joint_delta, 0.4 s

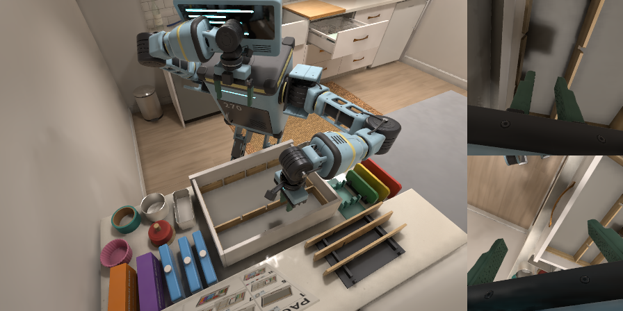R joints 152 3 -76 95 -51 100 -80, 293 59 363, 0 0 -100, 0 100 0, 110. L joints 122 61 -90 106 95 -95 5, 482 338 136, -1 0 -100, -64 -77 0, 28. Torso joints 422. Base. Camera 894 391 802, -59 -35 -73, -45 89 -6

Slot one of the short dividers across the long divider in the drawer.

R499500499500500499500500 L527585523426500441350500 T501 B500500500
